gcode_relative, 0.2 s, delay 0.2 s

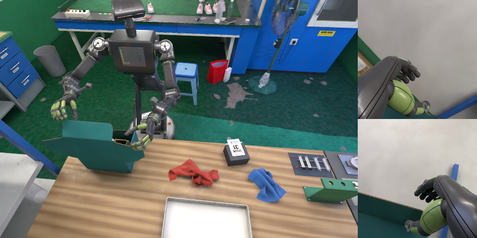R 677 -146 404, 81 43 -40, 48 -9 87, 55, tips 15 12 124, 21 82 125, 4 81 125, -12 82 122, -27 84 109. L 745 142 364, 58 -81 1, -81 -58 -3, 54, tips 15 -12 125, 21 -81 125, 4 -81 125, -12 -82 122, -28 -84 109. Base. Camera 1172 391 1045, -63 -5 -77, -7 100 0

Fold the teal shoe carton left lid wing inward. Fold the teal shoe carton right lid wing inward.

T1 G91 G1 X7.4 Y-18.8 Z-7.3 A8.8 B3.6 C1.4 S55.2
T2 G91 G1 X0.0 Y0.0 Z0.0 A0.0 B0.0 C0.0 S54.6
